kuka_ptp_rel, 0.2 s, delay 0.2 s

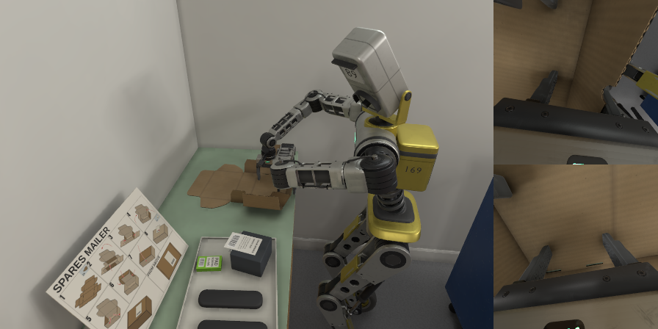R joints 87 39 -116 87 89 -62 -46, 473 -218 795, 0 0 -100, 100 8 0, 88. L joints 73 -10 -100 72 76 -78 0, 368 -129 801, 0 0 -100, -100 -8 0, 60. Torso joints 409. Base. Camera 155 1002 1641, 28 -81 -52, -95 -30 -5

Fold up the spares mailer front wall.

R: PTP_REL {A1 0.06, A2 0.03, A3 -0.02, A4 0.13, A5 -0.06, A6 -0.02, A7 0.12}
R: GRIP(88.0)
L: PTP_REL {A1 0.08, A2 0.28, A3 0.02, A4 0.59, A5 -0.20, A6 0.01, A7 0.70}
L: GRIP(0.1)
